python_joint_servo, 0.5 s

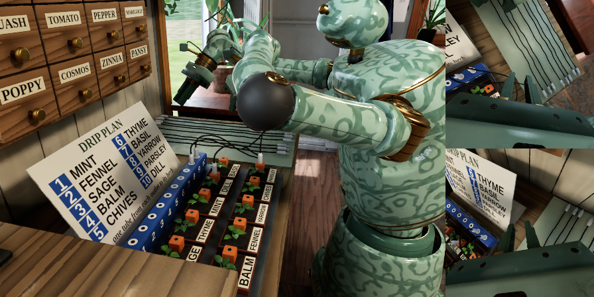R joints 112 29 -67 99 -139 92 2, 683 -50 169, 55 38 -74, 61 -79 5, 22. L joints 133 31 -83 122 -110 81 23, 502 -3 170, 29 -46 -84, -77 -63 8, 21. Torso joints 86. Base. Camera 435 870 463, 11 -89 -44, -99 -12 -1
right.servo_j([1.956, 0.503, -1.161, 1.725, -2.427, 1.610, 0.031])
right.gripper.move(0.022)
left.servo_j([2.329, 0.546, -1.452, 2.131, -1.916, 1.414, 0.408])
left.gripper.move(0.021)
torso.move(0.086)
base.move(0.000, 0.000, 0.000)

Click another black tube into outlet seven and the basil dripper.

right.servo_j([1.956, 0.503, -1.161, 1.728, -2.428, 1.610, 0.033])
left.servo_j([2.329, 0.547, -1.451, 2.133, -1.916, 1.414, 0.410])
base.move(0.010, -0.011, -0.003)
